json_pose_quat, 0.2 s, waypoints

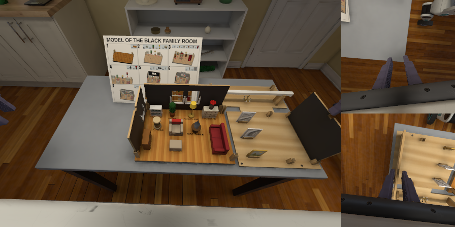R 440 -533 193, 0 0 -100, 0 100 0, 20. L 330 410 286, 0 0 -100, -97 -23 0, 30. Base. Head 2 54. Camera 143 2 564, 59 2 -81, 3 -100 0
{"right": {"position": [0.440, -0.533, 0.193], "rotation": [0.001, 0.000, 1.000, 0.001], "gripper": 0.020}, "left": {"position": [0.330, 0.410, 0.286], "rotation": [0.000, 0.785, -0.619, 0.001], "gripper": 0.030}, "base": [0.000, 0.000, 0.000], "head": [0.033, 0.944]}

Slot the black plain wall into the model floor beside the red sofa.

{"right": {"position": [0.439, -0.533, 0.183]}}
